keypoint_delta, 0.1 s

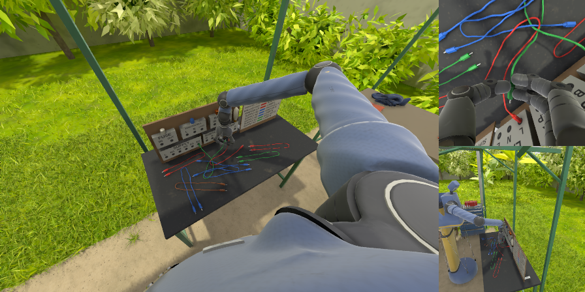R 30 789 706, 0 100 4, -94 -1 33, 1, tips 0 -13 159, 15 8 160, -15 12 161. Base. Head -23 49. Camera 908, 0 76 65, 100 0 0

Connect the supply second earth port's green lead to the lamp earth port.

R547487529496500505502500493t500521485i500484489m500479488
